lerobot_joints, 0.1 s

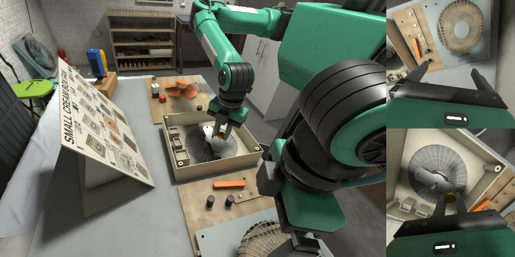R joints 95 8 -101 88 -85 80 -131, 564 66 898, -1 -1 -100, -49 87 0, 24. L joints 94 46 -84 78 90 -99 -3, 687 352 1015, 0 1 -100, 57 82 1, 110. Torso joints 587. Base. Camera 874 393 1302, -39 -64 -66, -89 45 8
{"right_j1.pos": 94.7, "right_j2.pos": 8.2, "right_j3.pos": -101.4, "right_j4.pos": 87.6, "right_j5.pos": -84.7, "right_j6.pos": 79.7, "right_j7.pos": -130.9, "right_grip.pos": 22, "left_j1.pos": 93.8, "left_j2.pos": 46.1, "left_j3.pos": -84.0, "left_j4.pos": 77.9, "left_j5.pos": 90.1, "left_j6.pos": -99.3, "left_j7.pos": -2.8, "left_grip.pos": 100, "t1.pos": 586.6, "forward.pos": 0.0, "left.pos": 0.0, "turn_left.pos": 0.0}

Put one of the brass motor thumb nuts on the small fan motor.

{"right_j1.pos": 92.0, "right_j2.pos": 6.8, "right_j3.pos": -102.6, "right_j4.pos": 85.5, "right_j5.pos": -87.1, "right_j6.pos": 77.8, "right_j7.pos": -142.0, "right_grip.pos": 0, "left_j1.pos": 93.8, "left_j2.pos": 46.1, "left_j3.pos": -83.9, "left_j4.pos": 78.0, "left_j5.pos": 90.1, "left_j6.pos": -99.3, "left_j7.pos": -2.7, "left_grip.pos": 100, "t1.pos": 586.7, "forward.pos": 0.1, "left.pos": 0.2, "turn_left.pos": 0.0}
